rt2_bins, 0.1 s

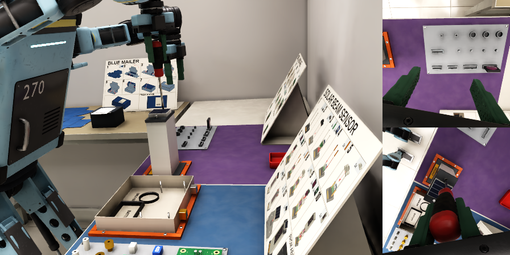R 419 94 341, 1 -1 -100, 74 67 0, 29. L 408 324 243, 1 1 -100, 25 97 1, 76. Base. Camera 723 -927 428, -21 94 -28, 98 19 -9

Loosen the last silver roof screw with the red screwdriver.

0 128 128 128 128 128 169 254 128 128 128 128 128 128 80 128 128 128
